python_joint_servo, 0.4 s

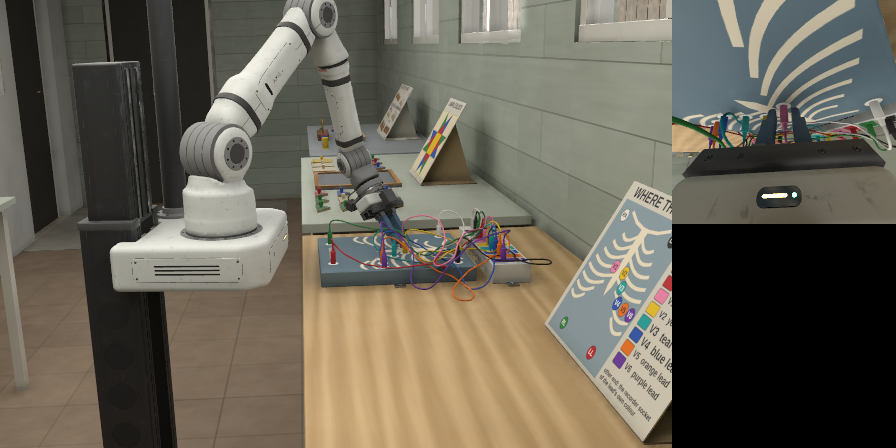R joints -56 44 119 -66 43 154, 422 285 858, 49 -39 -78, 62 79 0, 21. Torso joints 542. Base. Camera 410 -1461 1312, -8 97 -23, 100 7 -3
arm.servo_j([-0.972, 0.763, 2.080, -1.158, 0.744, 2.690])
arm.gripper.move(0.021)
torso.move(0.542)
base.move(0.000, 0.000, 0.000)

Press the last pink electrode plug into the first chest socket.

arm.servo_j([-1.032, 0.680, 2.088, -1.042, 0.794, 2.608])
